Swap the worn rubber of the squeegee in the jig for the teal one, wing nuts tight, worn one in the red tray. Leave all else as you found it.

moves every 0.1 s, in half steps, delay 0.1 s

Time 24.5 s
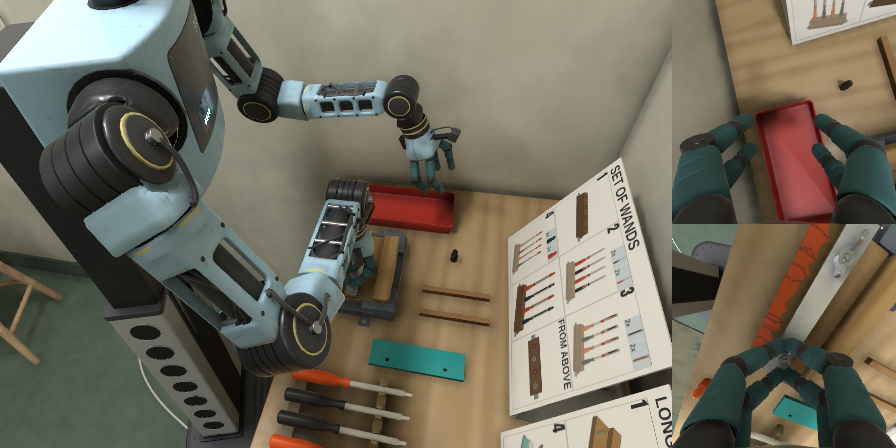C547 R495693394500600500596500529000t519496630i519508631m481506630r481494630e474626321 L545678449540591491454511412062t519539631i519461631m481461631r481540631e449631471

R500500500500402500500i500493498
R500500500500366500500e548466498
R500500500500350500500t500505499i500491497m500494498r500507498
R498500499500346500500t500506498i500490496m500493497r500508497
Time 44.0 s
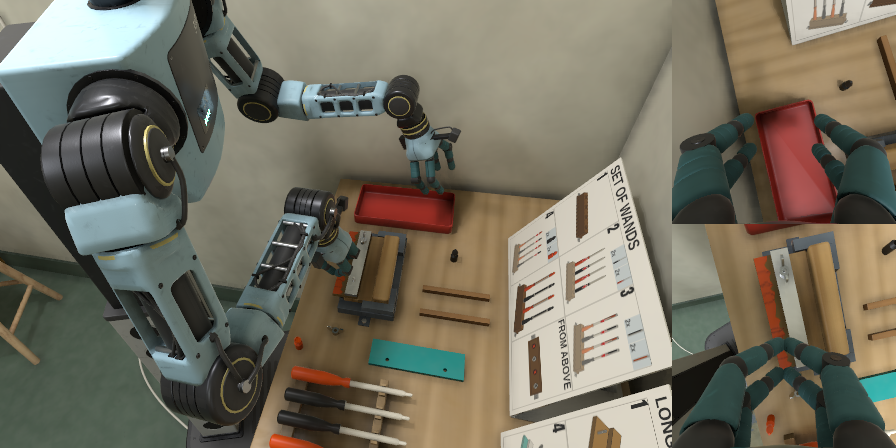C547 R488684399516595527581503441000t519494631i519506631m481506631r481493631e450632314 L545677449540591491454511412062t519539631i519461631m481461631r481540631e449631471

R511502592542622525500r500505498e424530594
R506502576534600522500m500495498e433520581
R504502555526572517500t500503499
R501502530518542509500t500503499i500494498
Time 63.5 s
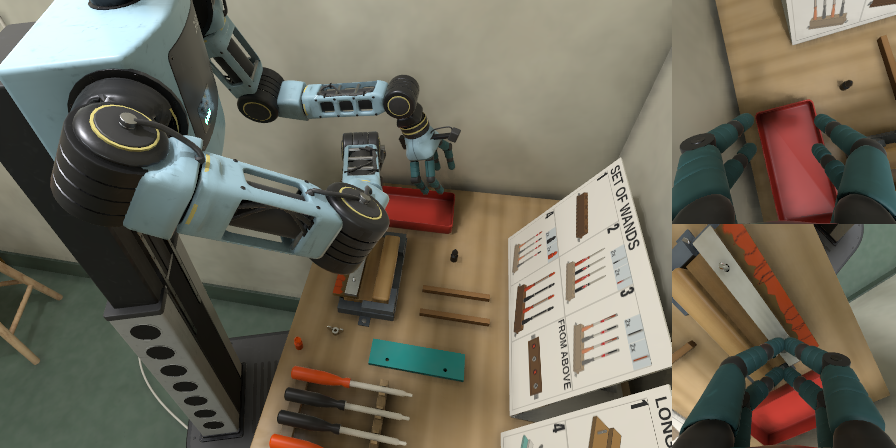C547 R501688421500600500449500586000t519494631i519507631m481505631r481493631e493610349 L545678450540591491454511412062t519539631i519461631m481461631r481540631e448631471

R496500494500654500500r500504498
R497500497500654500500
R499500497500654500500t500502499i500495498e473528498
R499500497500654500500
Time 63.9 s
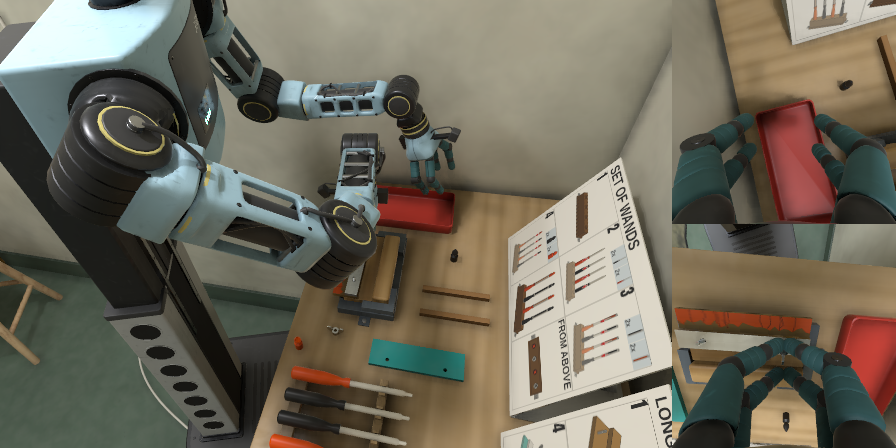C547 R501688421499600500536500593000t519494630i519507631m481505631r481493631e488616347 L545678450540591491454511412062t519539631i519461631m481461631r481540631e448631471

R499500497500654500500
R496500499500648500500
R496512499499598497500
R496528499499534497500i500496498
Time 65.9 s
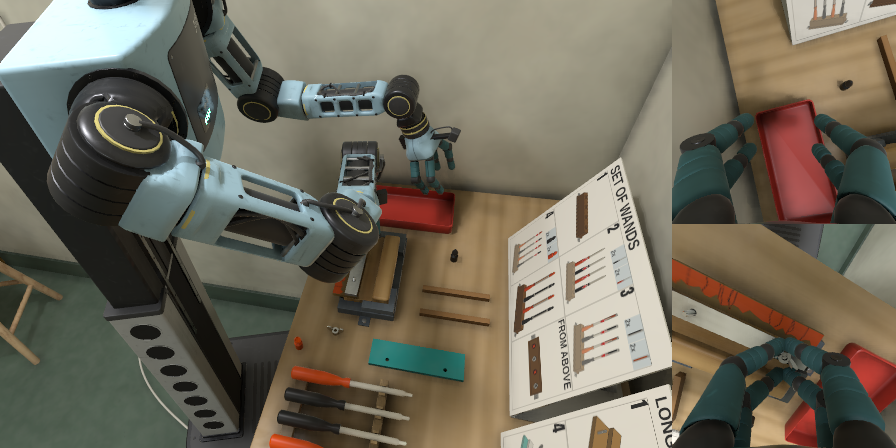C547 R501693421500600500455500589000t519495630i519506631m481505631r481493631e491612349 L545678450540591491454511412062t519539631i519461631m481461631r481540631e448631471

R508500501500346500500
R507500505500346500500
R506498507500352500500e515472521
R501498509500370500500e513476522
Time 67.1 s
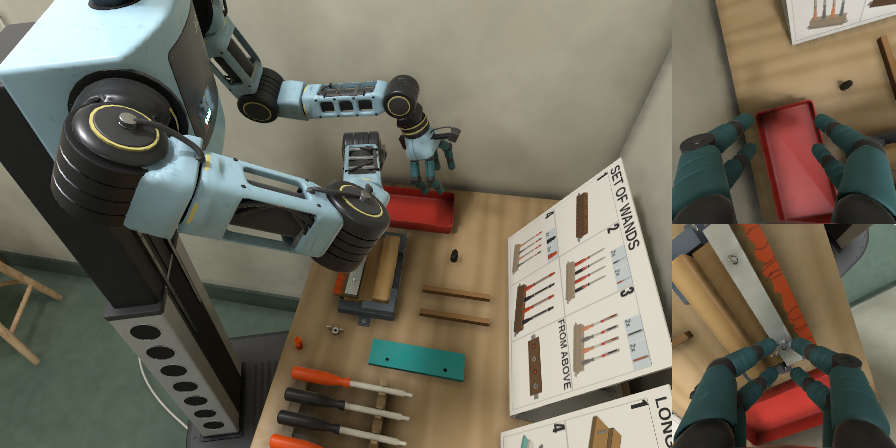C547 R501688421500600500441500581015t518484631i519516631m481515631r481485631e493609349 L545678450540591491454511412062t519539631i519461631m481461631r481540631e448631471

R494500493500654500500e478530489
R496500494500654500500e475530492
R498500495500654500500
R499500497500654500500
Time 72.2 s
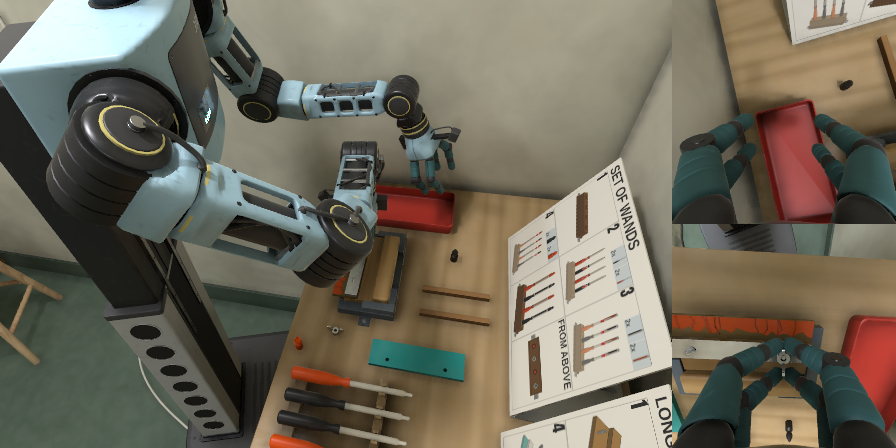C547 R501693421500600500495500600000t518492630i519507631m481506630r481492631e490613349 L545678450540591491454511412062t519539631i519461631m481461631r481540631e448631471

R501498498500348500500
R501496498500348500500
R501496498500348500500e519470512
R501496498500350500500
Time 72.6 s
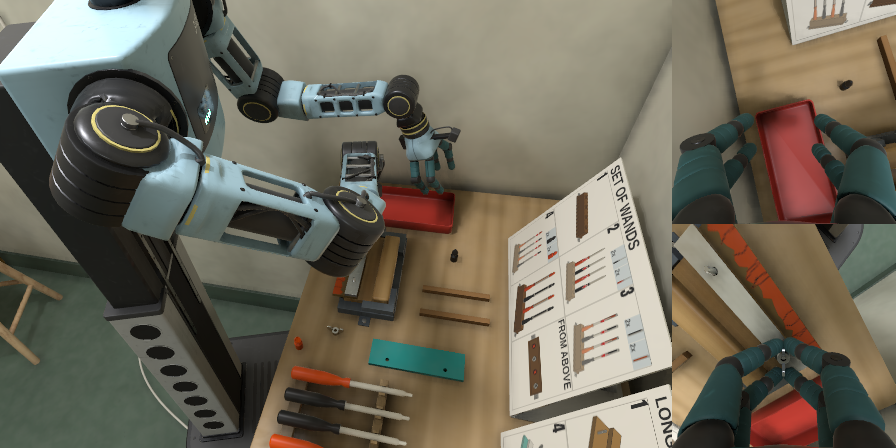C547 R501693421500600500420500560000t518492630i519507631m481507630r481492631e493609350 L545678450540591491454511412062t519539631i519461631m481461631r481540631e448631471

R501498498500350500500
R500498500500362500500
R500498500501394498500
R498496499501424498500
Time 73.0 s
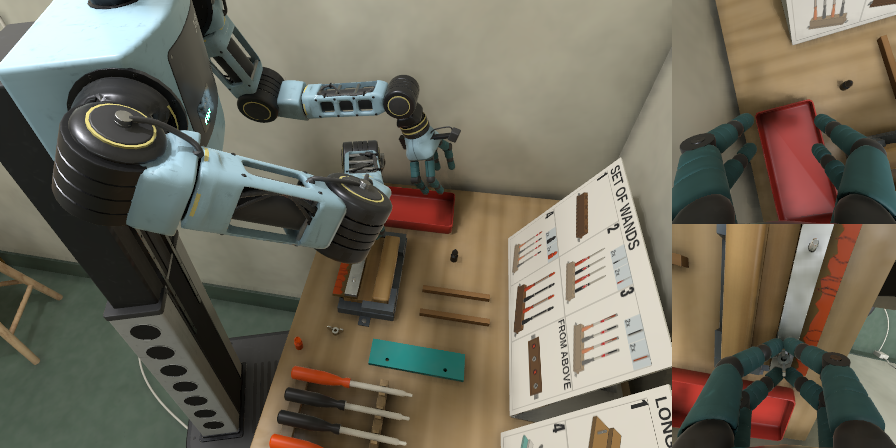C547 R501693421500600500402499480000t518492630i519507631m481507631r481493631e495605352 L545678450540591491454511412062t519539631i519461631m481461631r481540631e448631471

R498492499500438500500
R498488499500446500500e511482504
R498484499500464500500
R499482497500482500500
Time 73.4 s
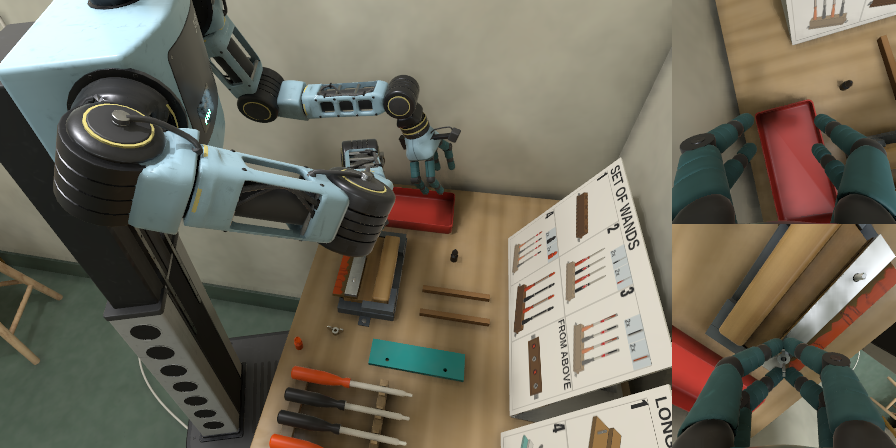C547 R501692421500600500416500446000t518492630i519506631m481507631r481493631e497602352 L545678449540591491454511412062t519539631i519461631m481461631r481540631e448631471

R499486497
hold
hold
hold
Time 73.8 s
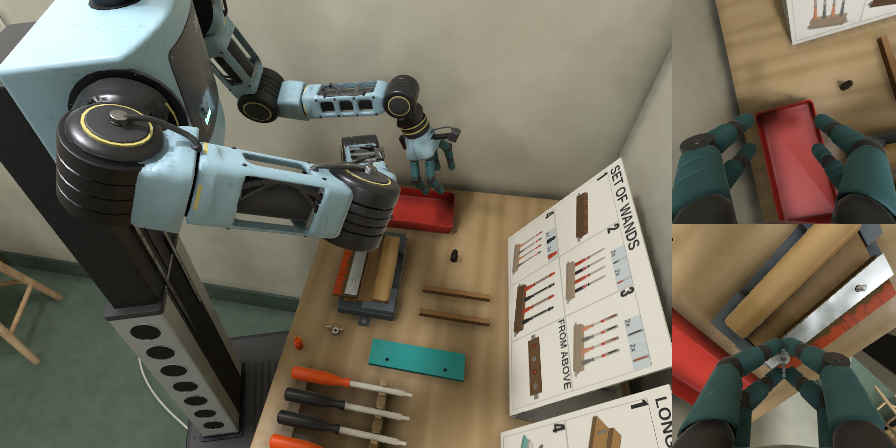C547 R501690421500600500418500442000t518492630i519506631m481507631r481493631e498601352 L545678450540591491454511412062t519539631i519461631m481461631r481540631e448631471

R496492479510524491500
R492486454519548484500r500512494
R486486421533578477500
R481490398543598478500
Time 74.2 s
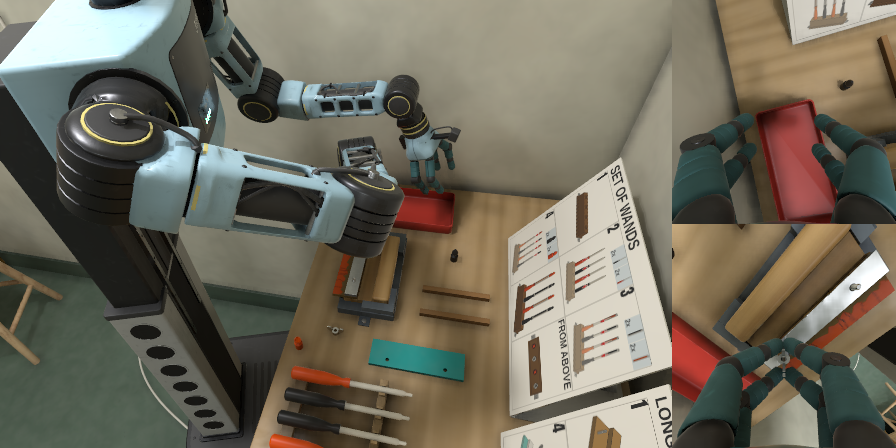C547 R501689417506600505410508456000t518492630i519506631m481507631r481493631e500601341 L545678450540591490454511412062t519539631i519461631m481461631r481540631e448631471

R476496383549608485500
R475498380552612493500
R477500379548612504500
R481500380542612513500
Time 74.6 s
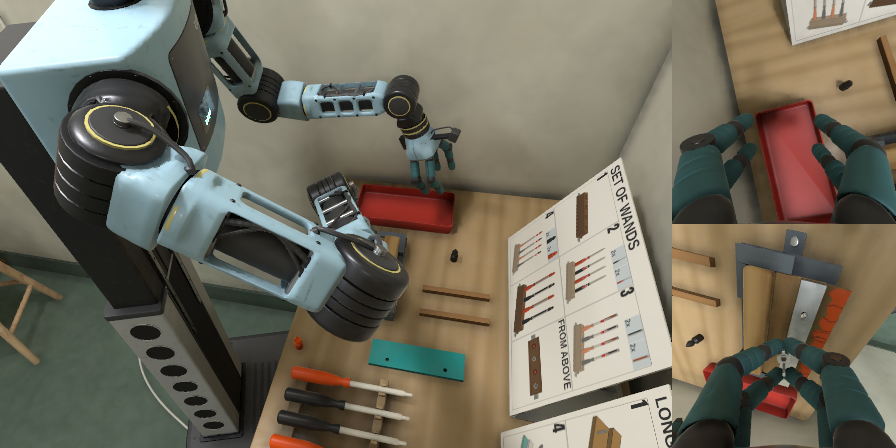C547 R498688401522595521403520511000t518492630i519506631m481507631r481493631e495605320 L545678449540591491454511412062t519539631i519461631m481461631r481540631e448631471

R481500380533612524500
R483500381526612532500
R483500381516612541500
R485502382506612545500
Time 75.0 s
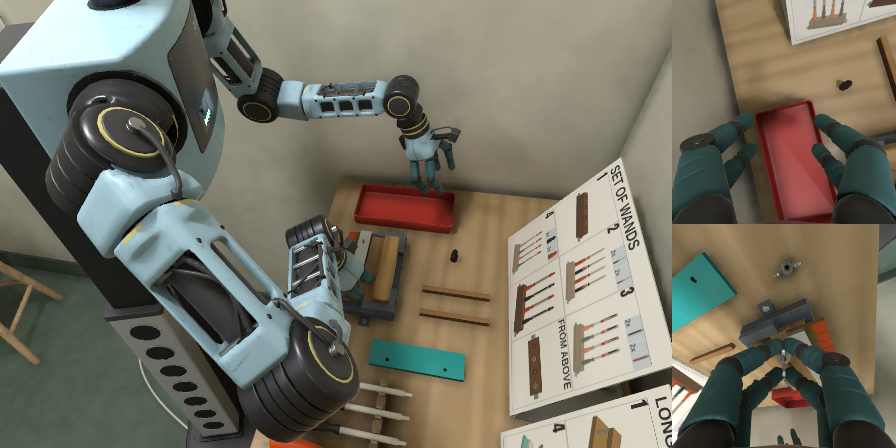C547 R495687379526593525435498576000t518492630i519506631m481507631r481493631e478606293 L545678449540591491454511412062t519539631i519461631m481461631r481540631e449631471

R486510385493614549500
R488524394484612550500
R491554421479596543500
R494580450480572533500
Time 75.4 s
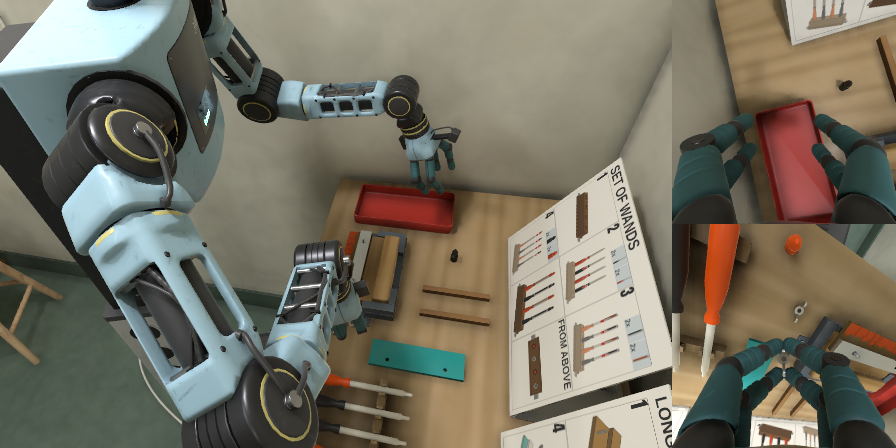C547 R492690359511599509496491600000t518492630i519506631m481507631r481493631e472603287 L545677449540591491454511412062t519539631i519461631m481461631r481540631e449631471

R496580479486544520500e511536537
R497566492
R496544499
R496532499
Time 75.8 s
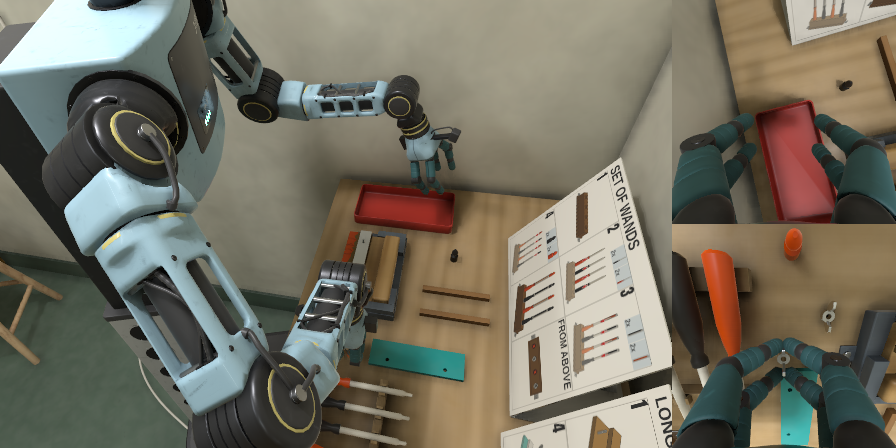C547 R492703355500600500523500597000t518492630i519506631m481507631r481493631e473609292 L545678449540591491454511412062t519539631i519461631m481461631r481540631e449631471

hold
R498508499t500505498i500489495m500490495r500509496
Rt500502500i500496499m500497499r500503499
Rt500499500i500501500m500501500r500499500
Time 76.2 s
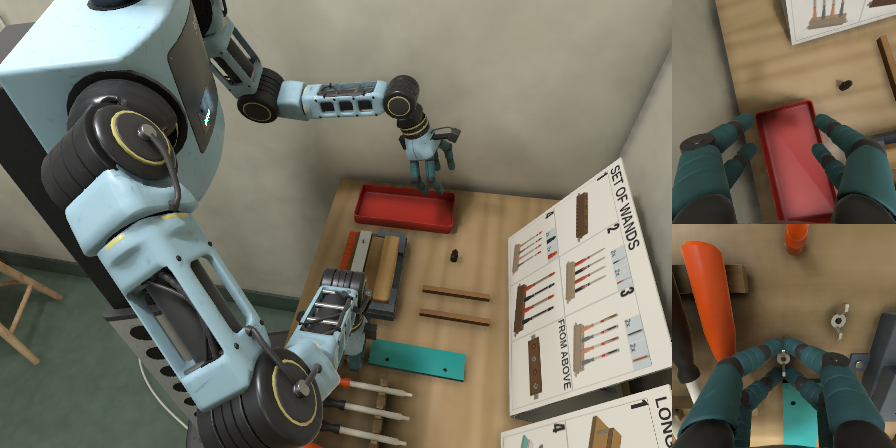C547 R491706354500600500523500597000t518492630i519506631m481507631r481493631e473610293 L545678449540591491454511412062t519539631i519461631m481461631r481540631e449631471

Rt500497500i500503500m500503500r500497500
Rt500495500i500505500m500505500r500495500
Rt500492500i500510499m500508500r500492500
Rt500495500i500508499m500506500r500494500
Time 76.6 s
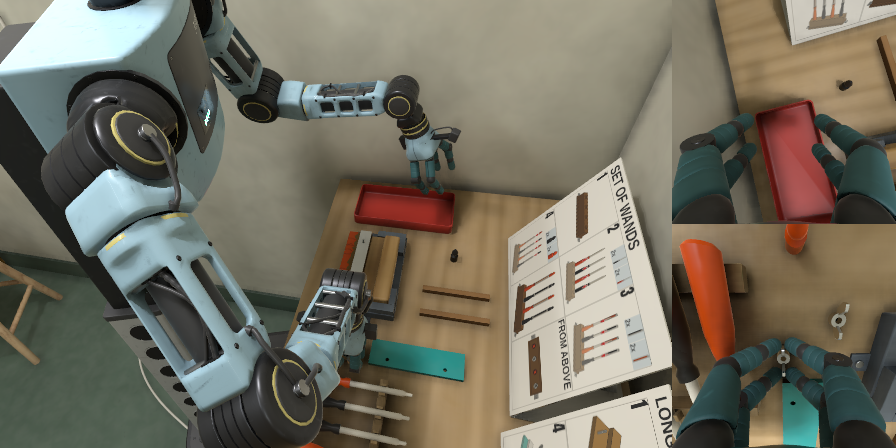C547 R492706354500600500523500597006t518488631i519510632m481511631r481489631e473610293 L545678449540591491454511412062t519539631i519461631m481461631r481540631e449631471

Ri500505499
hold
hold
R497480501
R497460501501504498500t500494500i500506500m500507500r500494500
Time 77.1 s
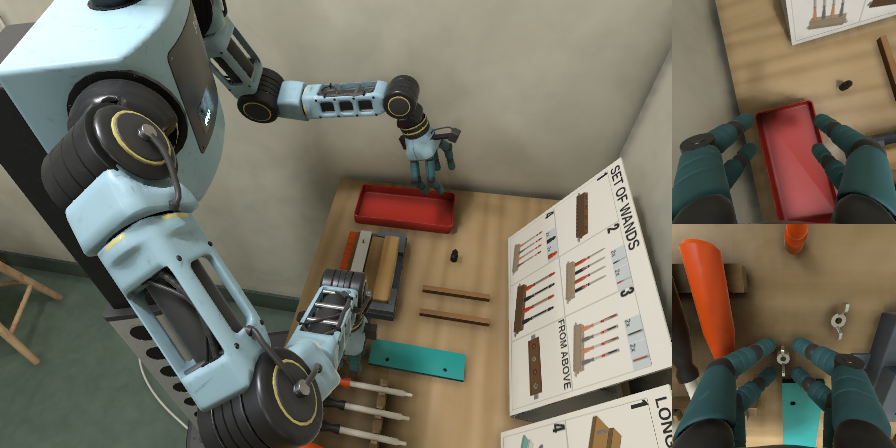C547 R492706355500600500522500597016t518484631i519516631m481516631r481484631e473610293 L545678449540591491454511412062t519539631i519461631m481461631r481540631e449631471

R498436499506520496500t500490500i500509500m500510500r500491500
R499424502509542493500
R497412523518570492500
R499410551523590492500
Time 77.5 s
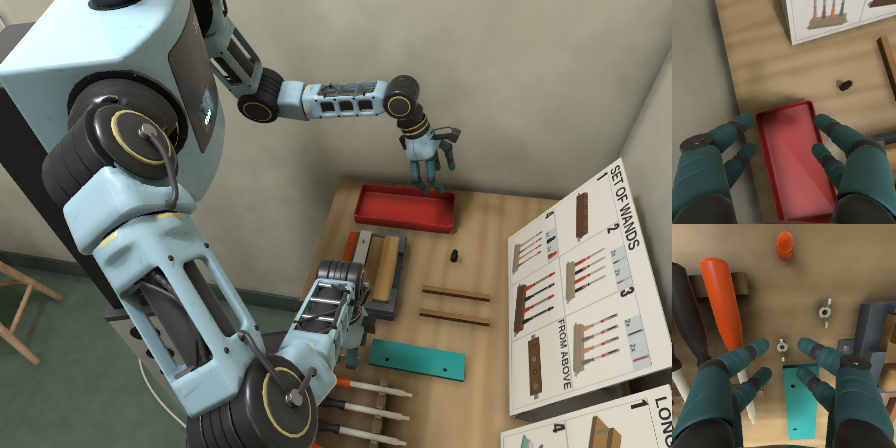C547 R492695355503600503536496593033t518475631i519524631m481524631r481476631e471605287 L545678449540591491454511412062t519539631i519461631m481461631r481540631e449631471

R499430588528602494500
R501458617532606495500e497550540
R500480636537606500500
R502490641540606501500
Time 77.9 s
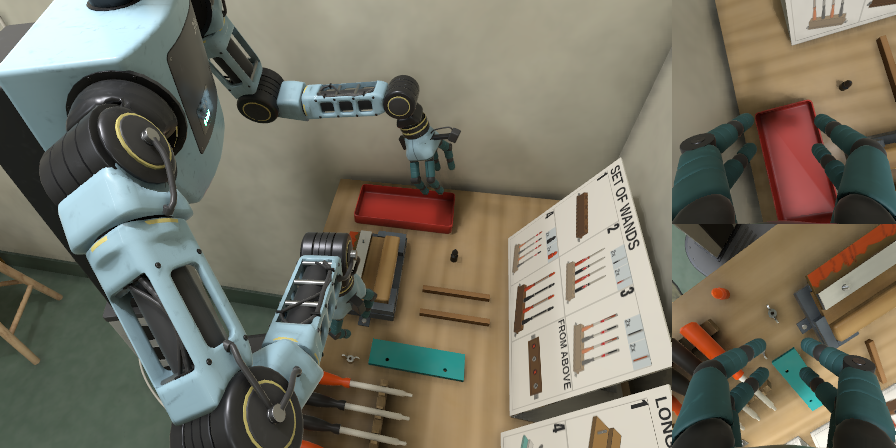C547 R492685370512598515580482557035t518474631i519525631m481526631r481475631e469611291 L545677449540591491454511412062t519539631i519461631m481461631r481540631e449631471

R501492643543604504500
R500494636545600507500
R499494611538580508500
R498496581527558507500
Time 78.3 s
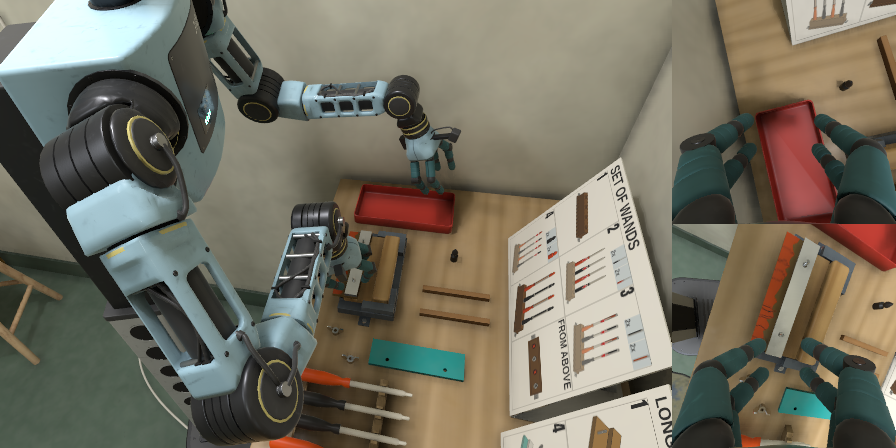C547 R493684393522593528598478497035t518474631i519525631m481526631r481475631e464624305 L545678449540591491454511412062t519539631i519461631m481461631r481540631e449631471

R499498547518534503500
R499500523511518500500
hold
hold
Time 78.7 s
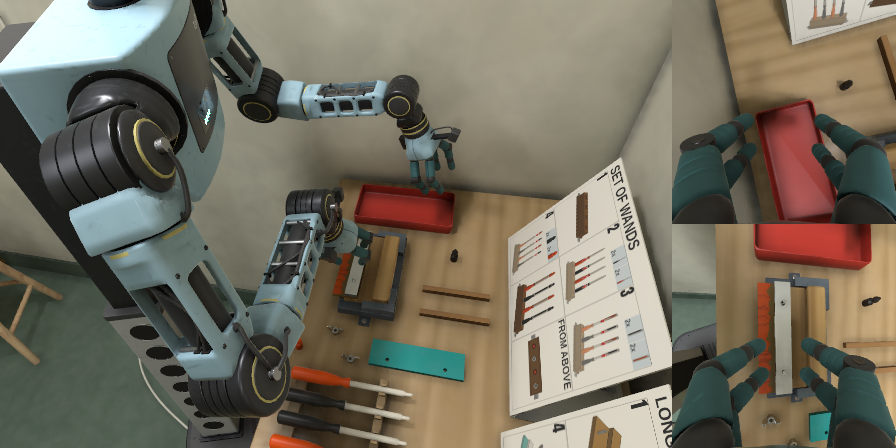C547 R494683401526591532595482476035t518474631i519525631m481526631r481475631e462628309 L545678449540591491454511412062t519539631i519461631m481461631r481540631e449631471

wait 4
R498498499
hold
hold
R504508506490500509500e523500524
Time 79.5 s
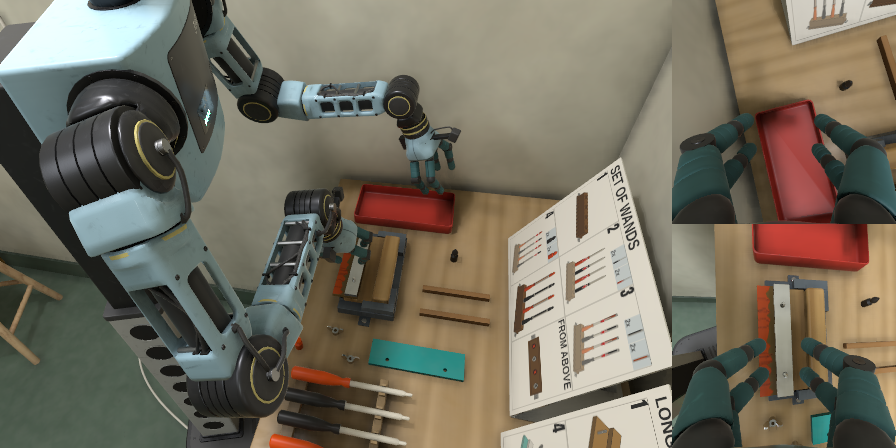C547 R494683402526591533595481475035t518474631i519525631m481526631r481475631e461628309 L545678449540591491454511412062t519539631i519461631m481461631r481540631e449631471

R510518513481500520500
R519530523469500535500
R521538528461498543500
R521544528460498546500
